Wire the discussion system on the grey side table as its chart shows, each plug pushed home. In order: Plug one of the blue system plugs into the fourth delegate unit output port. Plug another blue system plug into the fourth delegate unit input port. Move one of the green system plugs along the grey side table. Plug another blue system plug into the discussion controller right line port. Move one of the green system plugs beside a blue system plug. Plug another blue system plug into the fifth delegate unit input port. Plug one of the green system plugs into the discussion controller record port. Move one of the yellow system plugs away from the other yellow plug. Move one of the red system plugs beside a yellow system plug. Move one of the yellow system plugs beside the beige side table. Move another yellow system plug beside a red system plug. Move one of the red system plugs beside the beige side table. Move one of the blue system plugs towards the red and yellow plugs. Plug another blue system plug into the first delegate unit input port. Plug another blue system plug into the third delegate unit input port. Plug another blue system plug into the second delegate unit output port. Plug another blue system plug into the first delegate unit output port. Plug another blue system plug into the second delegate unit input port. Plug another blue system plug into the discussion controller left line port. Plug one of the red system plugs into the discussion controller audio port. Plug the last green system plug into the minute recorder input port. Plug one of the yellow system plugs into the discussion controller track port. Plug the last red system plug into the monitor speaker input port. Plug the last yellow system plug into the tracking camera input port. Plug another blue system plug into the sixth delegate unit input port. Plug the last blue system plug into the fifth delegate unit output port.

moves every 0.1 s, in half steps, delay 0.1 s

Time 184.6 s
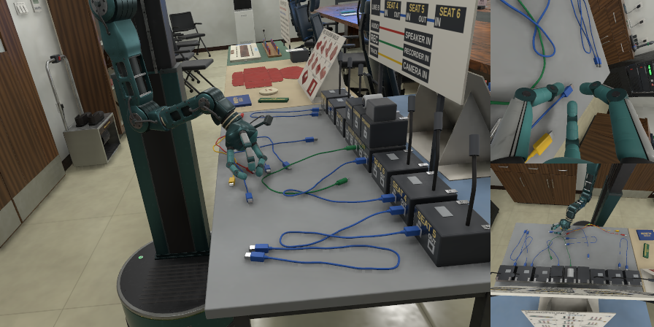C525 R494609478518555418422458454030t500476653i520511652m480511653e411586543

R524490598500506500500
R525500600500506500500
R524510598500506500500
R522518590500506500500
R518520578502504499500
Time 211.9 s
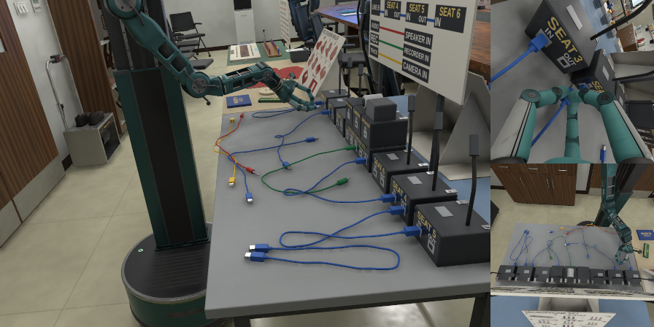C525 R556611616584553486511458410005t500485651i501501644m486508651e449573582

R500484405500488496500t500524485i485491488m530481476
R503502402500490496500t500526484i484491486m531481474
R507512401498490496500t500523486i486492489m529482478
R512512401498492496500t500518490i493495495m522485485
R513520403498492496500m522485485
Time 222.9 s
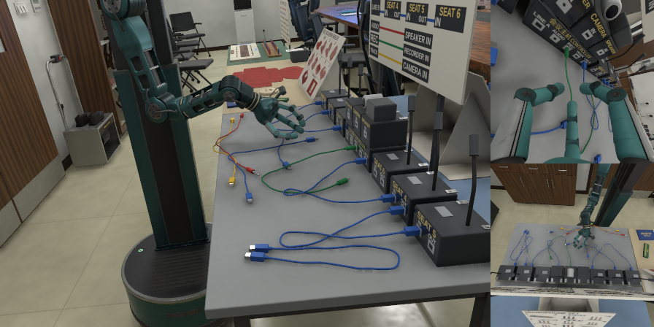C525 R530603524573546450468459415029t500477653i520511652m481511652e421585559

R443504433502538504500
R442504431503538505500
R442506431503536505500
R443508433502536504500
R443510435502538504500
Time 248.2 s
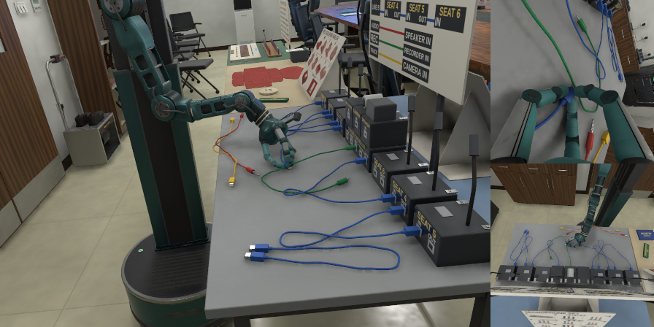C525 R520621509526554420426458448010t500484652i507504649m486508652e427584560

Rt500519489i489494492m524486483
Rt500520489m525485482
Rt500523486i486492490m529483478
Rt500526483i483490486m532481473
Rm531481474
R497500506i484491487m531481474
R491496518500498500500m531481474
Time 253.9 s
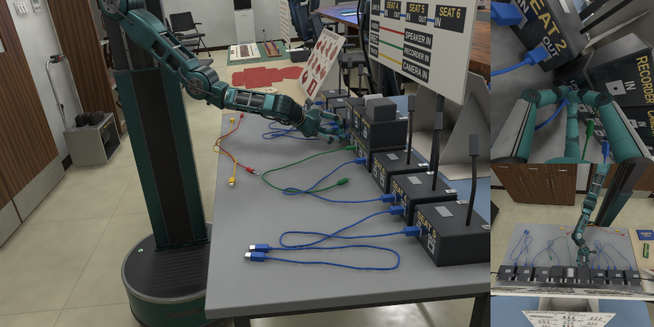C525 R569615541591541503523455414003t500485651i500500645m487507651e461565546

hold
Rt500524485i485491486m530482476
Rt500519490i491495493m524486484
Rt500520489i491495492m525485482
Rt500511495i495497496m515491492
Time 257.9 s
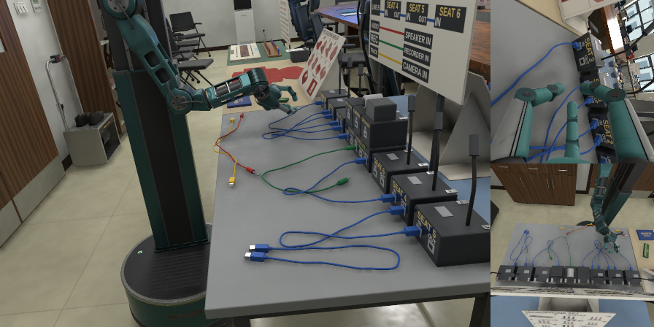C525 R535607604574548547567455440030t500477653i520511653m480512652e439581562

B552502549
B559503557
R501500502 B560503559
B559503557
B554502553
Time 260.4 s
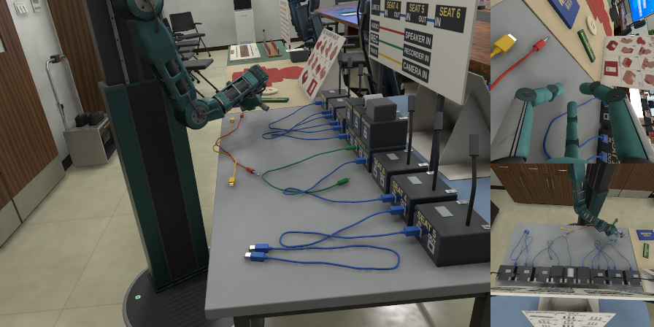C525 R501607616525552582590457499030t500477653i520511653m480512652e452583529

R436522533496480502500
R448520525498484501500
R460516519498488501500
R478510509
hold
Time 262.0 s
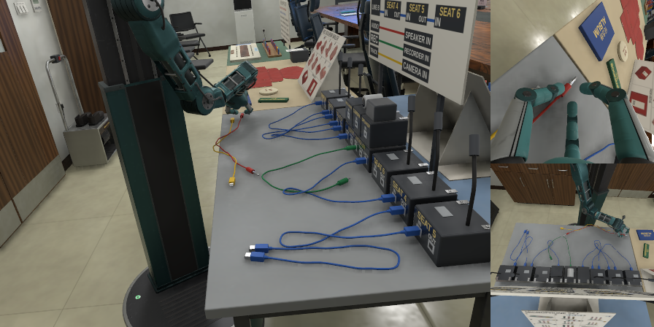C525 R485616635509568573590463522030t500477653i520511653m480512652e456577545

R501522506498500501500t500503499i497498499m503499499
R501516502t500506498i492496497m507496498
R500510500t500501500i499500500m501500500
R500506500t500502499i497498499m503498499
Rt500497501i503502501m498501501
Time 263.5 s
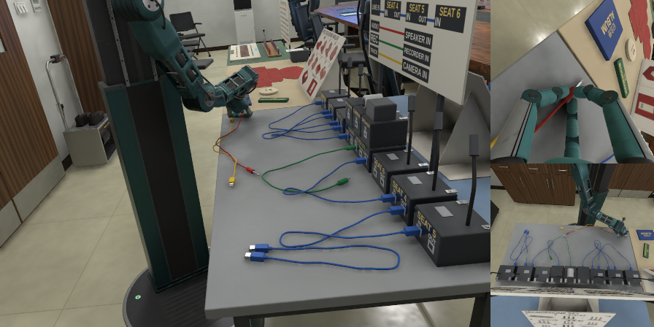C525 R485621637509569572590464523010t500486651i509505650m487508652e457576547

hold
Rt500507498i496497498m509495496
Rt500509496i493496496m512493493
R504496498500504500500t500509496
R508488498500510500500m512493493
R511480499500516500500t500508497i498499499m510494495
R513474495500520500500t500506497i501501501m508495496
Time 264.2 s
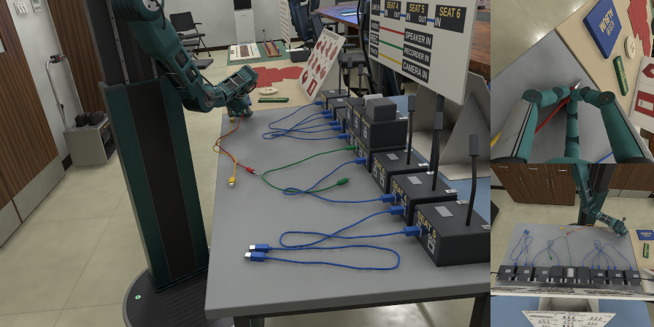C525 R486620637512569571591464520005t500486651i504502647m487507651e456576546

R518468491500524500500m508495496
R526466489500528500500m508494496
R535464484500532500500m508494496
R544464477500536500500
R555464467499538498500
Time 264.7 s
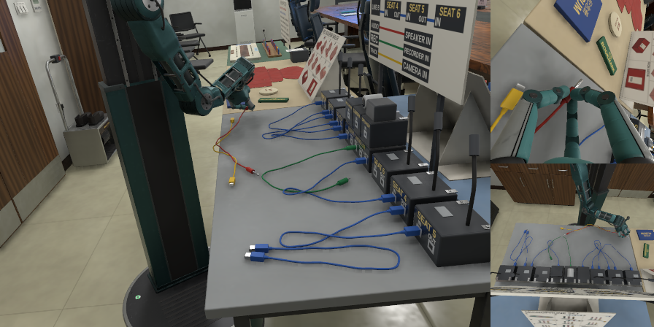C525 R493612634528569566593464497006t500486651i505503648m487508652e454578543

R563466460499536498500m508494495
R570470452500536500500m508494495
R574472443500536500500m508494495
R575474436500536500500m507494496
R575478432500536500500t500507497i499499500m508493496
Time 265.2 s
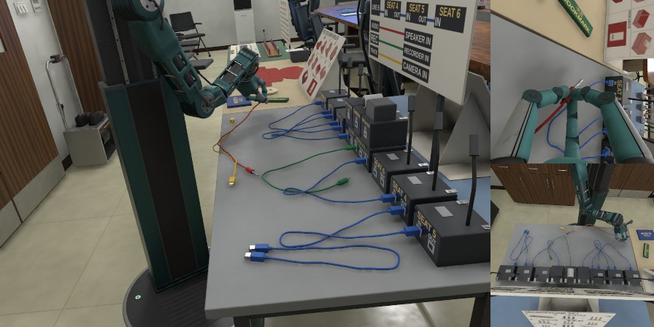C525 R511603622549570552587464465006t500486652i505503648m487507652e456578540

R572482426499536498500i500499500m507494496
R566484423499536498500i499499500m508493495
R561486418500536500500i500499500m507493496
R558488416500534500500i500499500m507493496
R556488412499532498500i500499500m507493496
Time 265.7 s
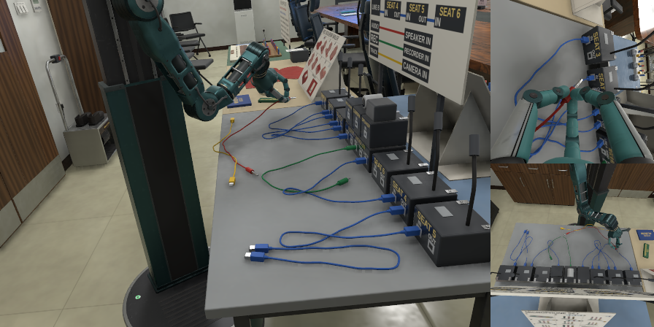C525 R531598601564570533570464438006t500486652i505503648m487507652e459579534

R552488410499530498500i500499500m507493496
R547488408500526500500i500499500m507493496
R543488405500522500500m507493495
R540488404500518500500m507493495
R537486402499516498500i500499499m508492495
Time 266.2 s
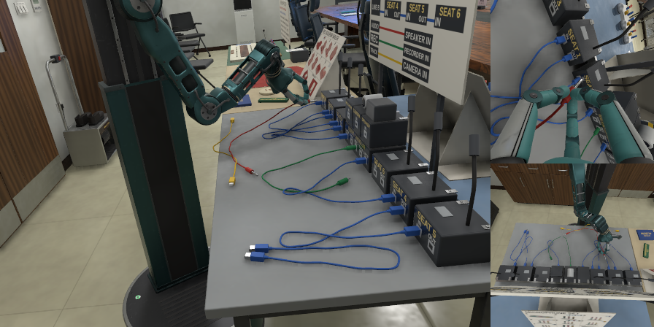C525 R545594575570570515552464422006t500486652i505503649m487508652e462580528

R532486402499516498500i500499500m507493496
R530488401498514501500i500499500m507493496
R526492398498512501500i500499500m507492496
R521498397500510500500i500499500m507492496
R516510397500508500500i500499500m507492496
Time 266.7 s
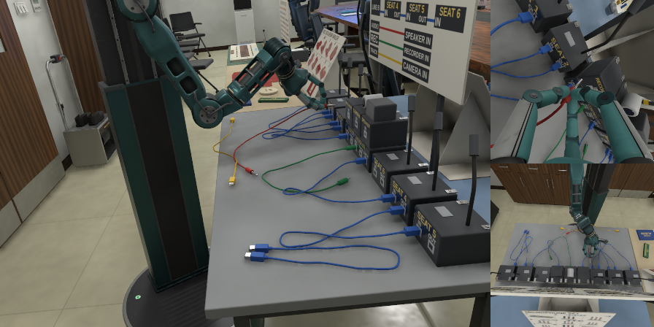C525 R554591547572570505541464416006t500486652i505503648m487508652e465579519

R513522403498506501500i501499500m507492496
R511548434i501499500m507492495
R508572469499502498500i501499500m507492495
R504578498t500508496i499498499m508491494
R501572511t500509496i497497498m509490494
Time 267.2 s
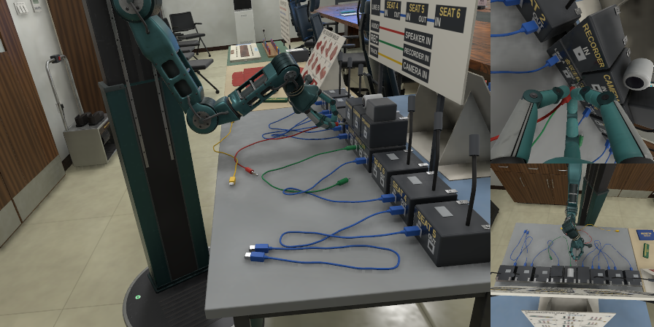C525 R558601526572570502538464414006t500486652i505503649m487507652e462581512

R500558513t499510495i496496497m510490493
R499544512i497497497m510489493
R499524507t499508496i500498499m508491494
R499508503t500507496i503500501m506492495
Ri503500502m506492496
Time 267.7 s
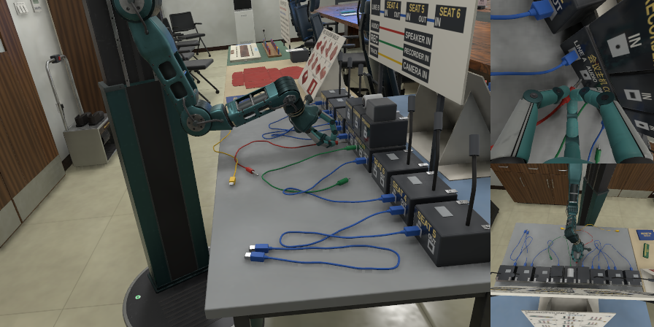C525 R558615529572569502537464414005t500486652i504502647m487507652e458582513

Ri503500502m506492496
Ri501499501m507492496
Rt500504498i501501500m505495497
R504500500500500496500m505495497
R509502500500500491500m505495497
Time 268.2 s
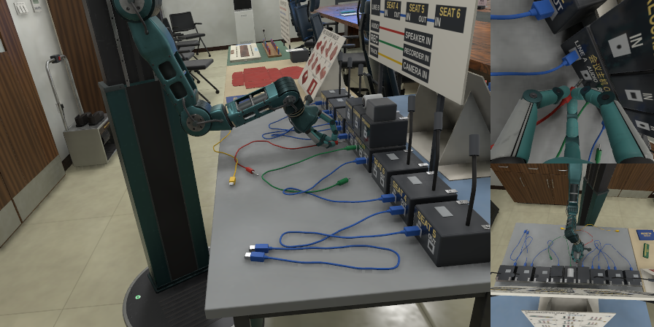C525 R558616529572569502537464414007t500486651i506503649m487508652e458582513

R512502501m505495497
R509500500m505495497
R509500500m505495497
R507500501m505495497
R507498501m505495497
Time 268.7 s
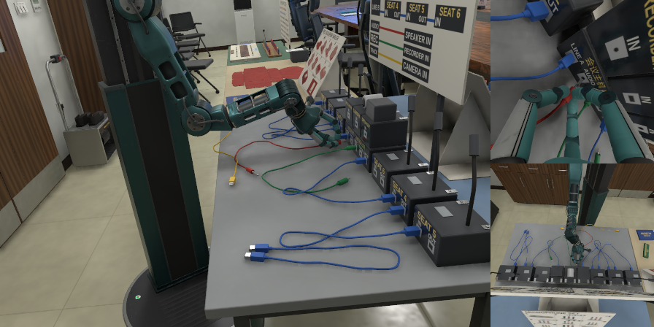C525 R561616529575566502536462415008t500486651i507504649m487508652e459582513

R506500499m505495497
R506500499m505495497
R507500501m505494497
R507500501m505494497
R507500501m505494497
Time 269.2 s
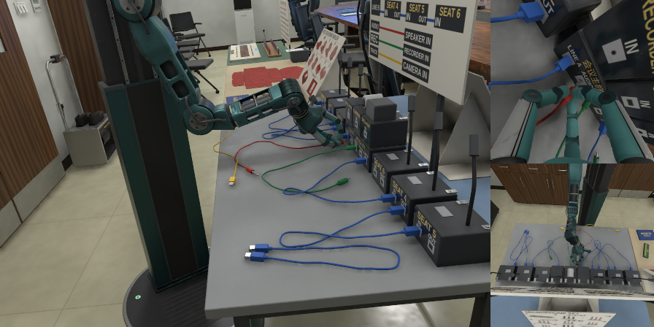C525 R563616529575566502536462414008t500486651i507504649m487508652e461581514

R507500501m505494497
R506500499m505494497
Rm505494497
R502498499m506494496
Rt500506498i498499499m507493496
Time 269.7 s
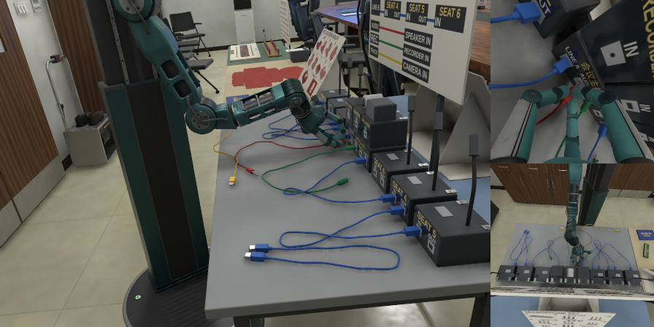C525 R564616529575566502536462415008t500486651i507504649m487508652e462581513

Rt500507497i497498498m508492495
Rt500504498i499500500m505495497
Rt500501499m502498499
Rt500499500i502501501m499500500
Rt500499500i503502501m499501500
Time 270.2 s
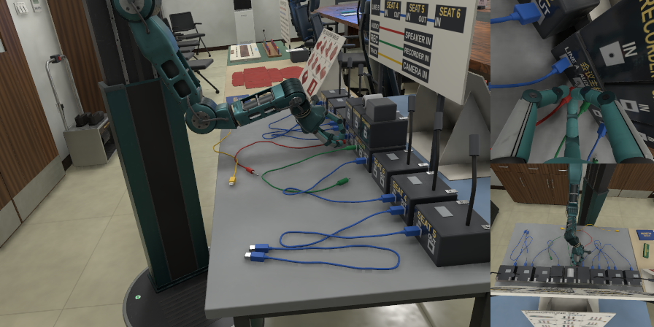C525 R564616529575566502536462415008t500485652i505503649m487508652e462581513

Rt500498500m498501500
Rt500498500i503502501m498501500
Rt500497500i503502500m498501500
Ri506503501m498501500
Rt500498500i507504502
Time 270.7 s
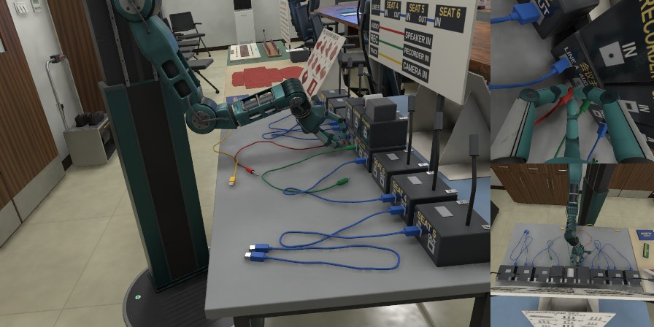C525 R564616529575566502536462415015t500482652i510506649m484509652e462581513

Rt500498500i506504502
Rt500498501i504503502
Rm499501501
Ri502501501
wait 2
R494504501502500495500
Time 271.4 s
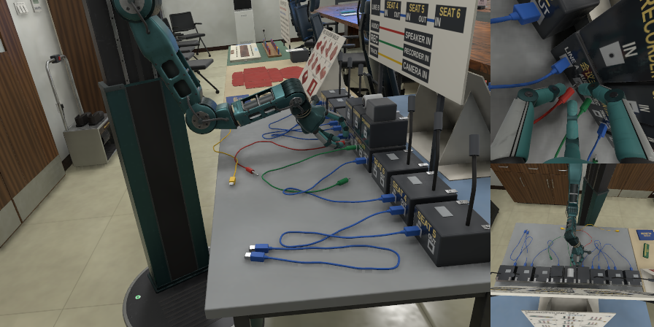C525 R564616529575566502536462415025t500479653i518510652m482510653e462581513

R487510500502500490500
R482512500500500487500
R480512501501500484500
R482510500501500484500
R487508500501500488500
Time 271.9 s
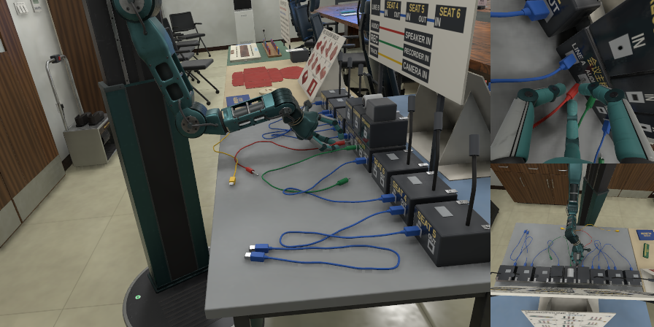C525 R560618529582558503531459414025t500479653i518510652m482510653e454583514

R493504499
R497502499
R500500500
Rt500503500i498499500m503498500
Rt500505500i496498500m505497500
Rt500505500m505497500
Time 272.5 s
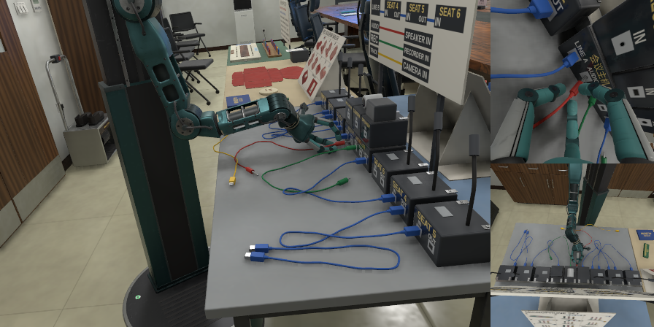C525 R559619529584555503530458414024t500480653i518510652m482510653e450584514

Rt500505500i496498500m505497499
Rt500505500i496498500m505497499
Rt500505500i496498500m504497500
Ri495497500
Rt500502498i496498498m503498498
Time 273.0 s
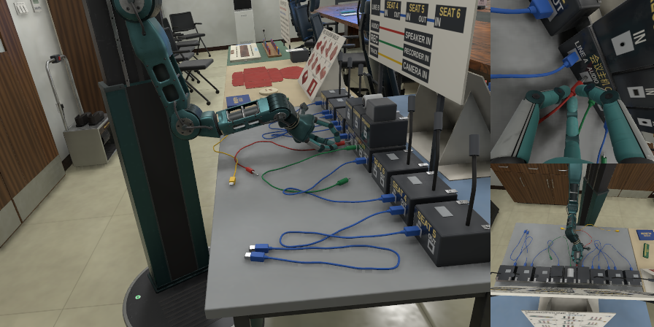C525 R559619529584555503530458414009t500488653i513507653m490506653e450584514

Rt500505498i494496497m506497497
R504500500
R506496499
R506494499
R508492498
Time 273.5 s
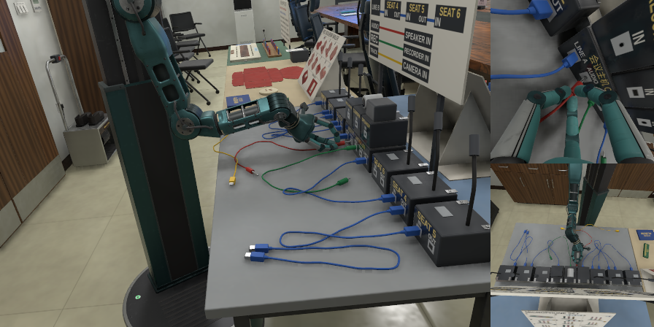C525 R559618529584555503530459414007t500489653i511506653m490506653e451584514

R510492497
R512492498497500499500
R513494500485500497500
R513496502476500497500
R513498502496500500500
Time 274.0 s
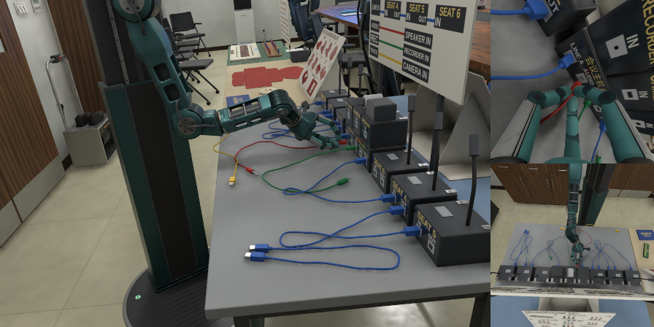C525 R561617529584555500530454416006t500489653i510506652m490506653e452584514

R512498498521500501500
R512496494534500500500
R515496494533500499500
R517498498505500497500
R520498503478500498500
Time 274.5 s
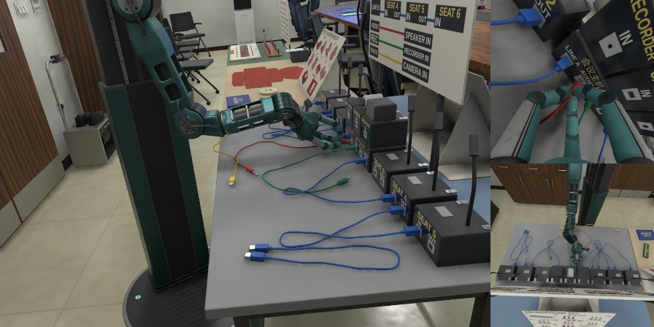C525 R562617529583555509531468411005t500489653i509505652m490506653e454583512

R522496507467500497500
R522496504469502496500
R522498500492502497500
R521496496520500499500
R520496494536500499500
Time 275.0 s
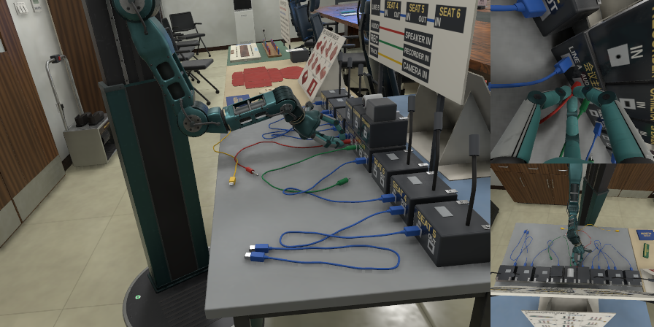C525 R564617529583555498530451418005t500489653i509505652m490506653e456583514

R518498495533500499500
R517498498505500497500
R517496502478500496500
R516498505467500497500
R516498505469500496500
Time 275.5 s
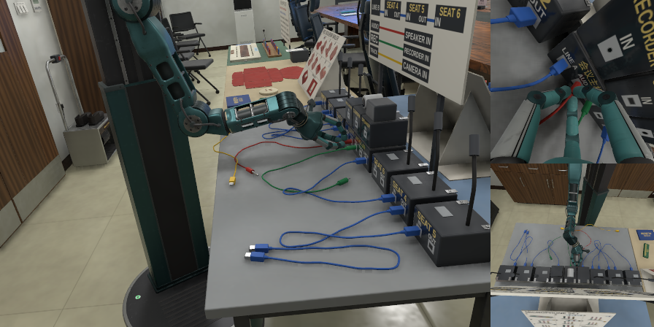C525 R565617529583555504531461413005t500489653i509505652m490506653e457582513

R516496501494500497500
R516496496519502497500
R512498496519502497500
R505500497
R502500499
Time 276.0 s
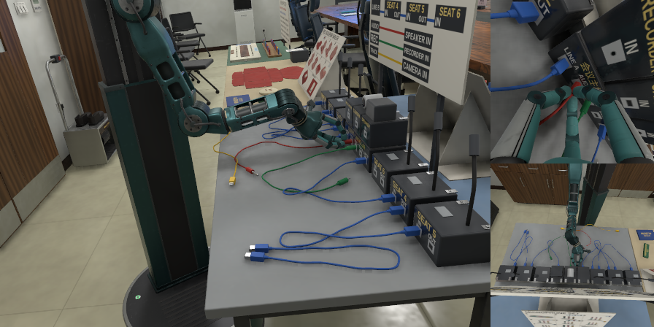C525 R565617529584555502530458414005t500489653i509505652m490506653e456583513

R499500498500500500500
hold
hold
hold
R500500500t500501498i500500499m502499498
Rt500495499i505503500m497502499
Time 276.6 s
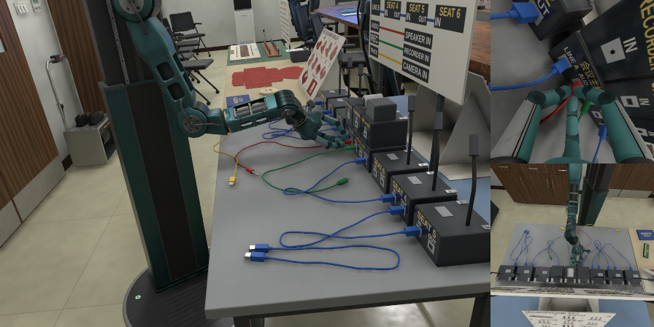C525 R565617529584555503530458414005t500489653i509505652m490506653e456583513

Rt500492500i508505501m493504500
Rt500492500m492504500
hold
Ri502501500m498501500
hold
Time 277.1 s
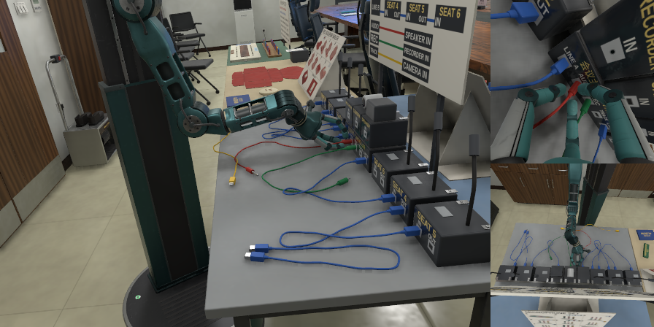C525 R565617529584555503530458414024t500479652i517510653m482510652e456583513

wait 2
R496482500t500497500i503502500m497502500
R491460496
R485450483
R475448466498498501500
R468466438
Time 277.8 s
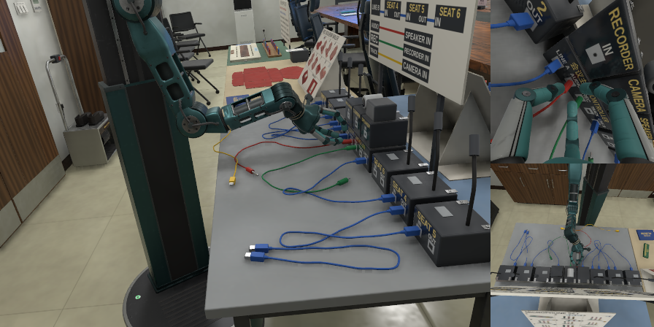C525 R563610527584555503530458414030t500477652i520512653m480512652e455583513

R461486412497496504500
R460500401497496504500
R460508401497498504500
R464514408497498504500
R466518418497498504500
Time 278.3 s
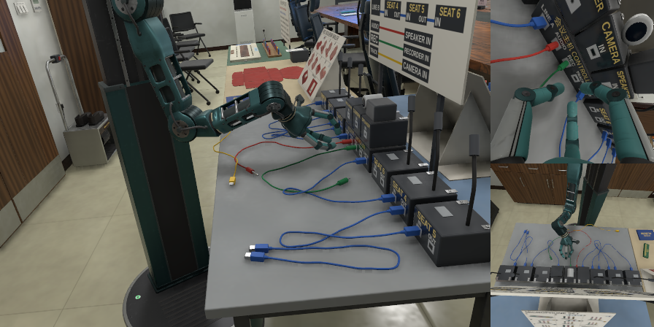C525 R552606505582557504534457416030t500476652i520512653m480512652e451584508

R473516435497498504500
R480514452
R491508473
hold
hold
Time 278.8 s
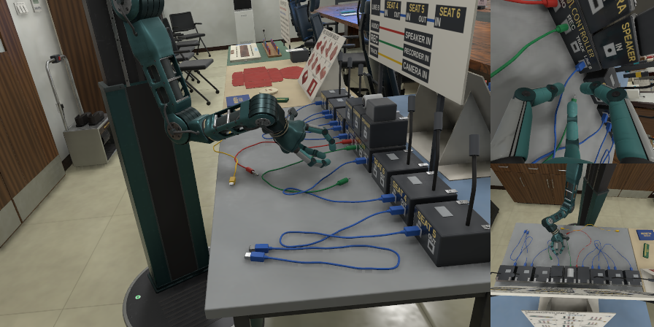C525 R546610489581558505536457417030t500476652i520512653m480512652e450584504

hold
R500496500
R500482500e500482500
R500468500e500466500
R500466500e500460500
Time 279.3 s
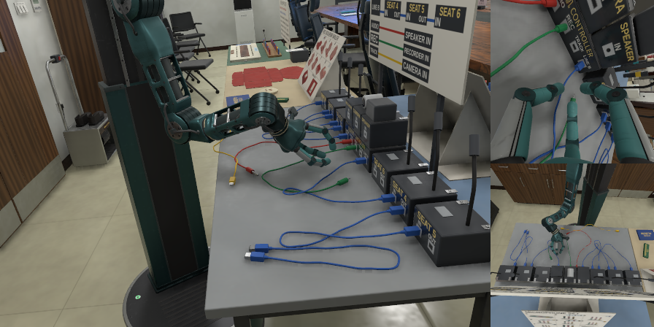C525 R546608489581559505536457417030t500476652i520512653m480512652e450582504

R500474500e500470500
hold
hold
hold
hold
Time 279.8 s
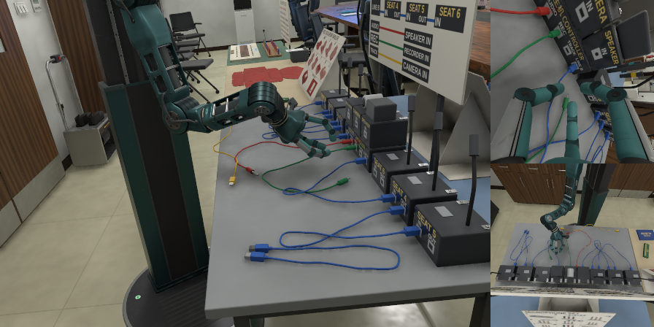C525 R546603489581559505536457417030t500476652i520512653m480512652e450576504

R498498501
R498500496
R498508483502498499500
R496516466502496499500
R493522452503494496500
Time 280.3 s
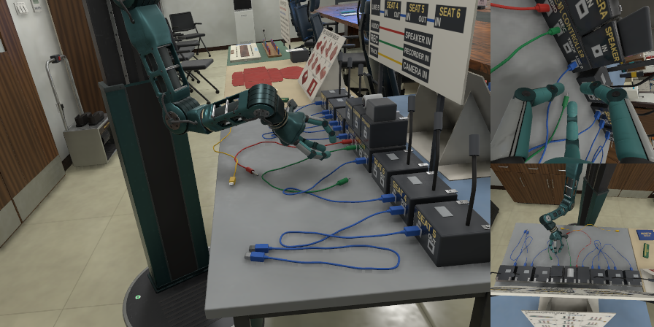C525 R545604487581558506537457417030t500476652i520512653m480512652e450576503

R492526441503492496500
R491528439503492496500
R490524442503494496500
R492520450501496497500
R494516463502496499500
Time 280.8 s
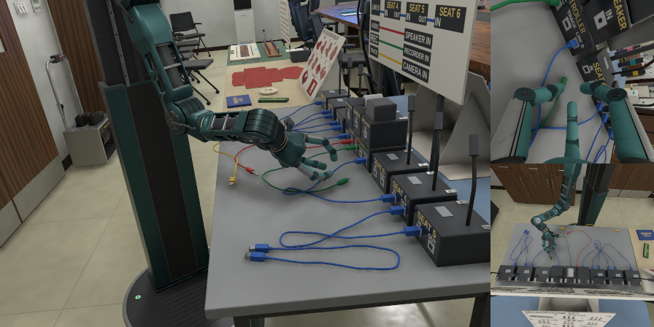C525 R543610471583555513541458419030t500476652i520512653m480512652e454574495

R496510479500498500500
hold
hold
hold
R507500505500494500500
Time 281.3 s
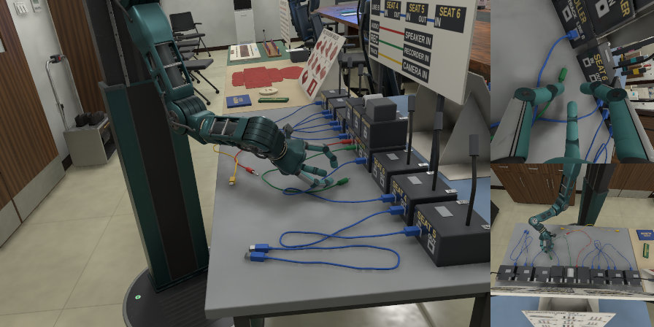C525 R542612468583555514542458419030t500476652i520512653m480512652e455573491

R515500508500488500500
R521502509500484500500
R522504511500482500500
R522506511501478502500
R522508511501476502500
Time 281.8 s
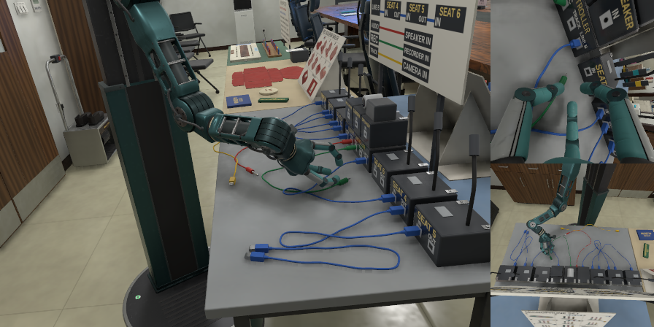C525 R547613471580554525552458426030t500476652i520512653m480512652e460570488

R521510509500476500500
R517512507500478500500
R514512506498482501500
R510512506498484501500
R507518505500490500500
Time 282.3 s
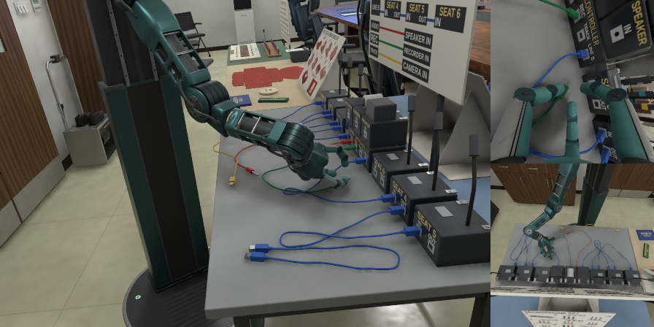C525 R552616473573555541566458438030t500476652i520512653m480512652e471562481

R507522505500496500500t500502500i497498500m502499500
R506520503i497498499m503499499
R503516501t500505498i493496497m507496497
R502512499t500499500i499500500m501500500
R500508500t500502499i497498499m503499499
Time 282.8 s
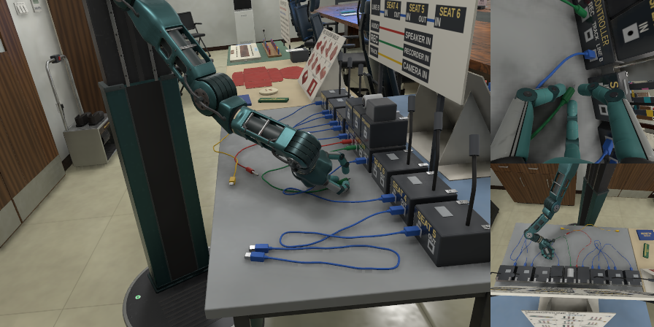C525 R553621474572554544568458440021t500480651i516509651m484509651e476557478

Rt500502500i496498499m503498499
Ri495497498
Rt500502500m503498499
Ri497498499
Rt500501500m503498499
Rt500501500
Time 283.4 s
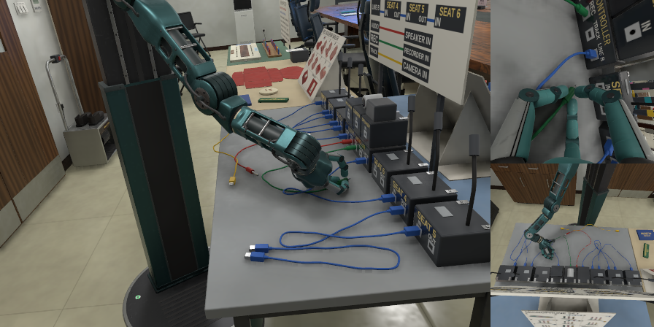C525 R553621474572554543568458440013t500484650i511506650m486508650e477556477

Rt500502500
hold
Rm503498499
Rt500503499i497499499m505497498
Rt500507497i493496496m510494495
